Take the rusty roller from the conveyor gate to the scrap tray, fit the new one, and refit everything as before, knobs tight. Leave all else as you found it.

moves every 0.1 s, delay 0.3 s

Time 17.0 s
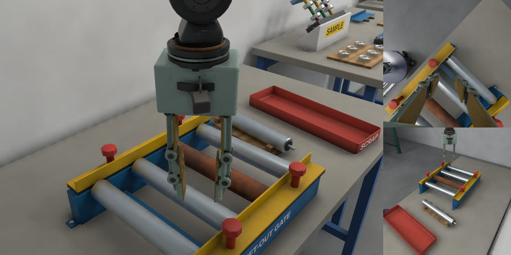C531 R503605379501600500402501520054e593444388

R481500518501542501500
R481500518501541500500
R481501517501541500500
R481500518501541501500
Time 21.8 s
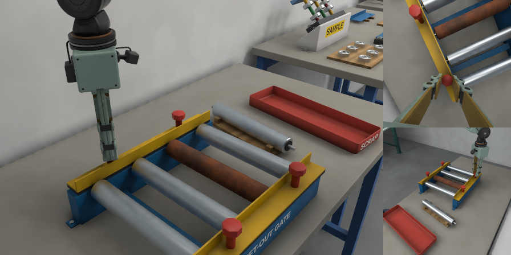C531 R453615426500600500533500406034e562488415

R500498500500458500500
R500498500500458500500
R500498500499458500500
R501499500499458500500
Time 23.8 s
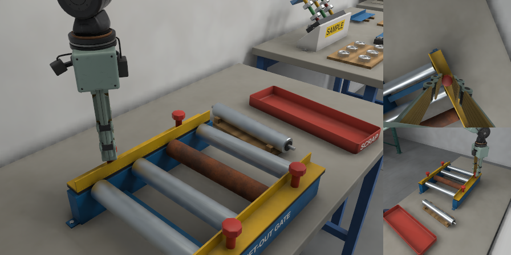C531 R452615426500600500469500595034e562488415

R501499501500458500500
R501499501500458499500
R501499501500459499500
R501499501500458500500
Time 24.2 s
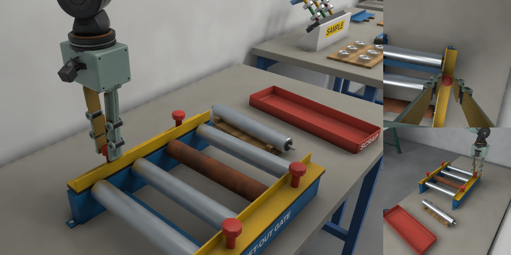C531 R453615426500600500419500559034e562488415

R501499501500458500500
R501499501500458499500
R501499501500458500500
R500499501500458500500
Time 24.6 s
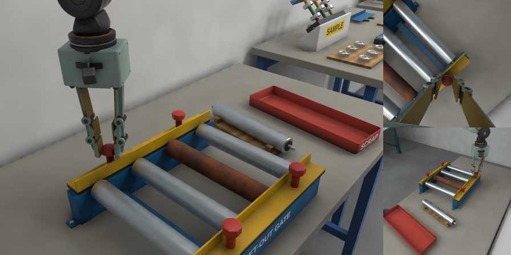C531 R453615426500600500400500501034e562488415

R500499501500458499500
R500499501500458500500
R500499501500458500500
R500499501500463500500
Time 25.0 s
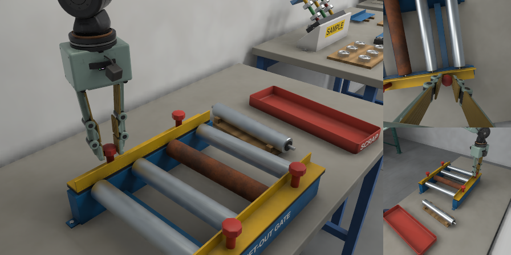C531 R453615426500600500418500442034e562488415

R500499501500479500500
hold
hold
R500499501500517500513
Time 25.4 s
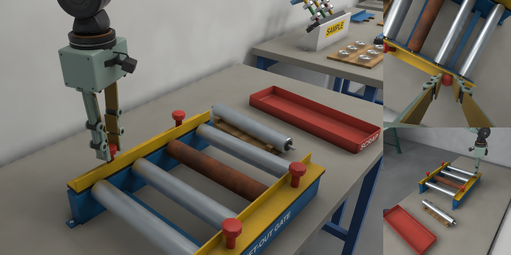C531 R453615426500600500465500406034e562488415

R500499501500534500500
R500499501500543500500
R500500500500543500500
R500501499500542500500
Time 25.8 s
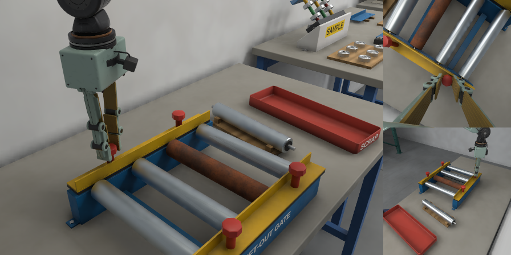C531 R453615426500600500463500407034e562488415

R500501499500541500500
R500500500500542500500
R500500500500542499500
R501500500500542499500
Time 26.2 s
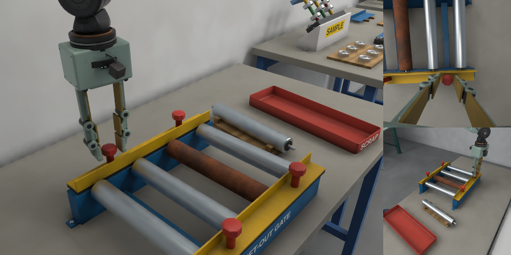C531 R453615426500600500415500447047e562488415

R500501500501542500500
R500500500501542500500
R500500500500541500500
R500500500500541500500
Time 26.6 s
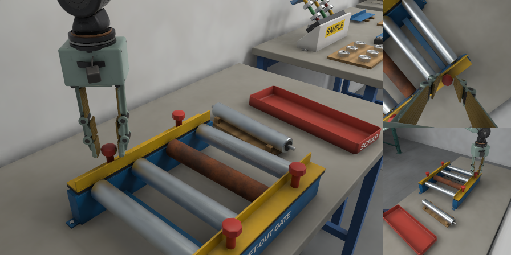C531 R453615426500600499400500506047e562488415

R500500500500542500500
R500500500500542500500
R500500500500542500500
R500500500500542500500
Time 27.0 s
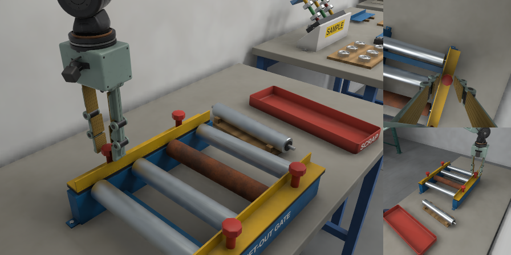C531 R453615426500600500422500563047e562488415

R500500500500541500500
R500500500500541500500
R500500500500542500500
R500500500500542500500
